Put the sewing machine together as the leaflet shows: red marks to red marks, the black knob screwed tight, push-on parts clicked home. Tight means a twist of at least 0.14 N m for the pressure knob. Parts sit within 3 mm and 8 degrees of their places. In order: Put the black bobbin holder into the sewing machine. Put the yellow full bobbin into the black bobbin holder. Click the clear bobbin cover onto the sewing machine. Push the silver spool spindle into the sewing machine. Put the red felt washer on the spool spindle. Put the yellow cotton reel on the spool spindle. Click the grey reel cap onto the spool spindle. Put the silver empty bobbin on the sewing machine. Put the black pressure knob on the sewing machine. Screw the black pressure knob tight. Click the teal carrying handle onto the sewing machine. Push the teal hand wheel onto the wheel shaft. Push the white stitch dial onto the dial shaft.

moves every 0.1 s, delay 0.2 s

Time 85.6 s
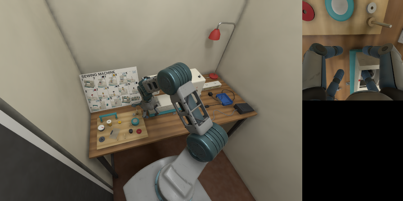C548 R498686394510598514548483586071t500455657i546500658m500545657r454500657e520571343 E474547

R501500500
hold
hold
hold
hold
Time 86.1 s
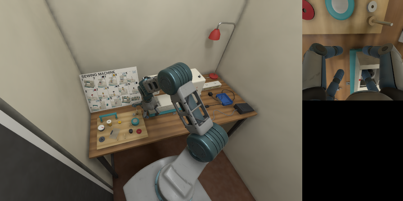C548 R498686394510598514548483586071t500455657i546500658m500545657r454500657e520571343 E474547

R501500501
hold
R502500500
hold
R501500500
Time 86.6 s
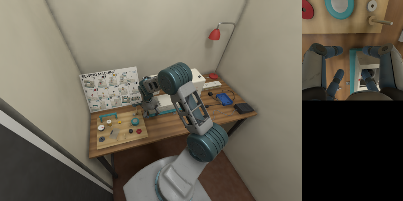C548 R498686394510598514548483586071t500455657i546500658m500545657r454500657e521571343 E474547

hold
hold
R499492500
R500483500t500505500i495500500m500495500r504500501
R505478502
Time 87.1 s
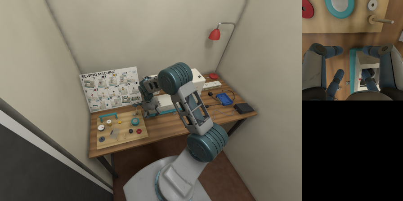C548 R499686394510598514548483586071t500455657i546500658m500545657r454500657e521571343 E474547

R511480503t500504500i495500500m500495500r504500500
R510487503t500501500
R504495501t500505499i491500498m500492498r509500498
Rt500501499i497500499m500497499r503500499
